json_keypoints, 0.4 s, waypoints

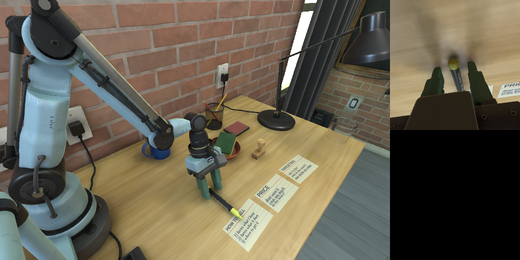R 330 -140 920, 1 -34 -94, 100 0 1, 40. Camera 58 -374 1384, 54 61 -58, 75 -66 0
{"arm": {"points": [328.8, -99.0, 1032.7, 299.5, -140.0, 919.7, 359.6, -139.8, 920.0]}}

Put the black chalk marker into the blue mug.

{"arm": {"points": [328.7, -99.2, 1030.9, 319.3, -140.2, 918.1, 339.5, -140.1, 918.2]}}
